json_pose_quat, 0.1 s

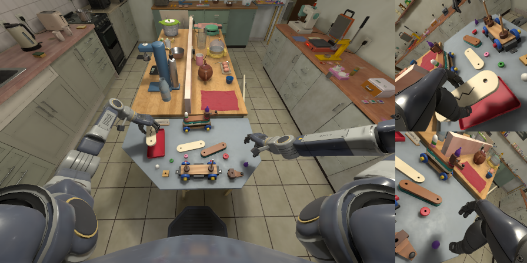R 441 -284 163, -1 0 -100, 97 23 -1, 70, tips 15 5 125, 24 89 126, 7 89 125, -10 40 66, -21 39 59. L 566 280 143, 0 -1 -100, -20 98 0, 49, tips 16 -15 124, 24 -79 125, 6 -79 125, -10 -43 56, -22 -42 50. Base. Head 0 54. Camera 108 0 789, 58 0 -82, 0 -100 0
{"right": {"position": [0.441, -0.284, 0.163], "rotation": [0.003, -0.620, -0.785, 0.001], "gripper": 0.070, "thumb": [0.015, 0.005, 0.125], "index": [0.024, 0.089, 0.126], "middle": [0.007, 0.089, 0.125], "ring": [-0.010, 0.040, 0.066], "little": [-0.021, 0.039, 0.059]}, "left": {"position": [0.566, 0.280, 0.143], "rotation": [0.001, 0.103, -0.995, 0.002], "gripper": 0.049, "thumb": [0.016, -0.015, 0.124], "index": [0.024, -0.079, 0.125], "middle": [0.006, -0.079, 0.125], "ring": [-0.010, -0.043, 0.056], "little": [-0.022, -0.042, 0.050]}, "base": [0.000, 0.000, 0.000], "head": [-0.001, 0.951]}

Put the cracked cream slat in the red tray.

{"left": {"position": [0.566, 0.281, 0.130], "rotation": [-0.001, 0.078, -0.997, 0.001], "gripper": 0.035, "thumb": [0.017, -0.044, 0.118], "index": [0.023, -0.064, 0.122], "middle": [0.006, -0.063, 0.121]}, "head": [-0.002, 0.949]}
